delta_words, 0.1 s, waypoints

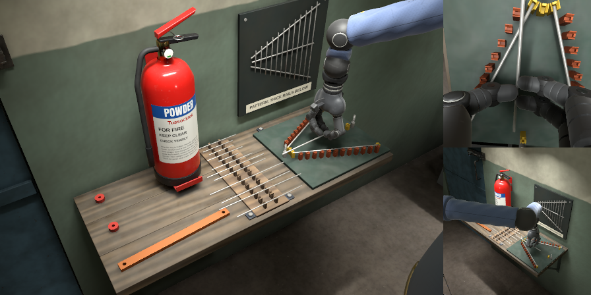R 333 860 1114, 0 100 0, -55 0 84, 0, tips 0 -11 158, 15 10 160, -15 9 160. Base. Camera 925, -1 63 77, 100 2 0

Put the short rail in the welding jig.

R right 40 down 12 away 44 cw 2 tipright 1t500504497i500497498m500496498 B500500500
